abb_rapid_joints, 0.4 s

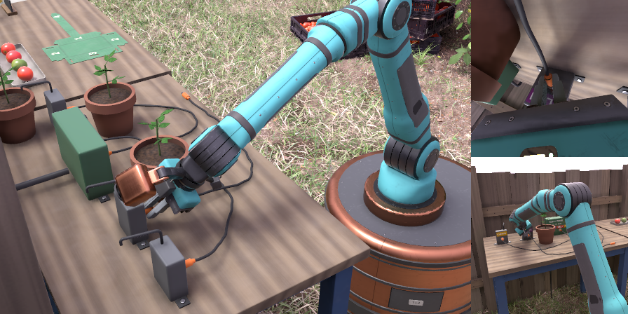R joints -5 22 89 -44 48 27, 959 -37 849, 47 -48 -74, 9 86 -50, 13. Camera 1392 872 1661, -49 -66 -57, -79 61 -2
MoveAbsJ [-5.0,22.2,89.0,-44.3,48.1,27.1], vmax, fine, tool0;
g_MoveTo 12.5;

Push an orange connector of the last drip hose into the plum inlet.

MoveAbsJ [-4.8,22.7,88.5,-44.7,47.0,27.1], vmax, fine, tool0;
g_MoveTo 0.2;
